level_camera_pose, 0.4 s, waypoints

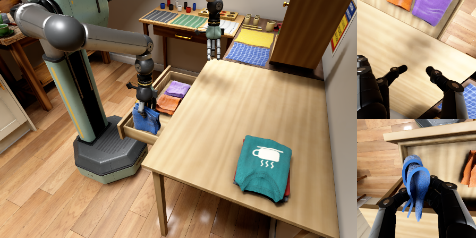R -145 681 737, -6 99 -12, 38 13 92, 8, tips 0 -14 146, 23 15 146, 0 12 147, -23 15 147. L 183 567 1076, 3 98 -21, 5 20 98, 40, tips 0 30 145, 23 -101 131, 0 -28 147, -23 -102 129. Base. Camera 1508, 0 70 72, 100 -1 0
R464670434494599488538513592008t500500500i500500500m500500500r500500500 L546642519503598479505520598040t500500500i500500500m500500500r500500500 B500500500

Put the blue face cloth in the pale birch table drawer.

R467686443486593467535536587000t500504499i500500501m500492498 Li500498498
